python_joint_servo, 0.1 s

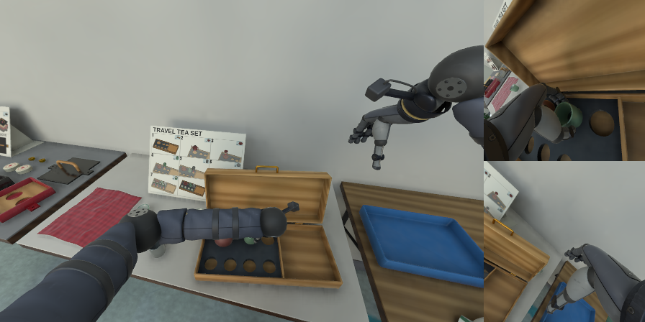R joints 83 55 -47 107 -112 101 -139, 541 -284 389, 0 0 -100, 100 0 0, 96, tips 15 -12 123, 21 106 124, 4 106 125, -13 107 122, -28 104 102. L joints 64 8 -89 92 32 -106 116, 512 -7 54, 0 0 -100, -81 -59 0, 46, tips 14 -15 124, 24 -76 125, 6 -76 125, -10 -43 56, -22 -41 51. Torso joints 709. Base. Camera 138 4 636, 81 4 -59, 5 -100 0
right.servo_j([1.443, 0.953, -0.817, 1.870, -1.951, 1.763, -2.426])
right.gripper.move(0.096)
right.move_thumb(0.015, -0.012, 0.123)
right.move_index(0.021, 0.106, 0.124)
right.move_middle(0.004, 0.106, 0.125)
right.move_ring(-0.013, 0.107, 0.122)
right.move_little(-0.028, 0.104, 0.102)
left.servo_j([1.123, 0.135, -1.551, 1.598, 0.550, -1.854, 2.019])
left.gripper.move(0.046)
left.move_thumb(0.014, -0.015, 0.124)
left.move_index(0.024, -0.076, 0.125)
left.move_middle(0.006, -0.076, 0.125)
left.move_ring(-0.010, -0.043, 0.056)
left.move_little(-0.022, -0.041, 0.051)
torso.move(0.709)
base.move(0.000, 0.000, 0.000)

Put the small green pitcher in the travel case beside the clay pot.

left.gripper.move(0.055)
left.move_thumb(0.014, -0.009, 0.124)
left.move_index(0.024, -0.083, 0.125)
left.move_middle(0.006, -0.082, 0.125)
left.move_ring(-0.010, -0.042, 0.058)
left.move_little(-0.022, -0.040, 0.052)
